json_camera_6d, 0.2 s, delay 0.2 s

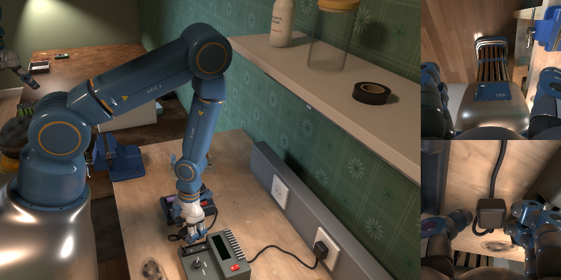R -70 260 963, -9 88 46, 64 41 -65, 44, tips 0 -34 116, 15 33 117, -15 33 117. L -610 -161 989, -1 84 54, 94 -18 30, 115, tips 0 72 116, 15 -71 117, -15 -71 117. Camera 787, 1 -84 -54
{"right": {"position": [-0.070, 0.260, 0.963], "rotation": [0.765, -0.237, 0.599, 0.638, 0.407, -0.654], "gripper": 0.044, "thumb": [0.000, -0.034, 0.116], "index": [0.015, 0.033, 0.117], "middle": [-0.015, 0.033, 0.117]}, "left": {"position": [-0.610, -0.161, 0.989], "rotation": [-0.348, -0.509, 0.787, 0.938, -0.176, 0.300], "gripper": 0.115, "thumb": [0.000, 0.072, 0.116], "index": [0.015, -0.071, 0.117], "middle": [-0.015, -0.071, 0.117]}}

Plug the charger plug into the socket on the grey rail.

{"right": {"position": [-0.070, 0.262, 0.965], "rotation": [0.765, -0.238, 0.598, 0.638, 0.408, -0.653], "gripper": 0.039, "thumb": [0.000, -0.029, 0.116], "index": [0.015, 0.028, 0.117], "middle": [-0.015, 0.028, 0.117]}, "left": {"position": [-0.610, -0.161, 0.989], "rotation": [-0.348, -0.510, 0.787, 0.938, -0.176, 0.300], "gripper": 0.115, "thumb": [0.000, 0.072, 0.116], "index": [0.015, -0.071, 0.117], "middle": [-0.015, -0.071, 0.117]}}
